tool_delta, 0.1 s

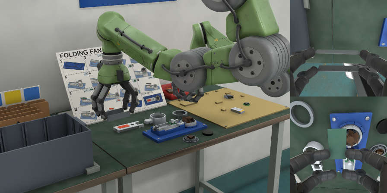R 128 447 1315, -28 96 -7, 52 9 -85, 21, tips 18 -20 131, 18 18 131, -18 12 128, -18 -12 128. L -102 396 1091, 0 100 0, 84 0 55, 75, tips 18 43 146, 18 -48 146, -18 -46 146, -18 46 146. Base. Camera 1327, -1 31 95, 100 3 0

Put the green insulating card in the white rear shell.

R437508516501494501485t500503498i500495498m500500500r500500500 L500500500500500500485t500496500i500505500m500504500r500497500 B500500500
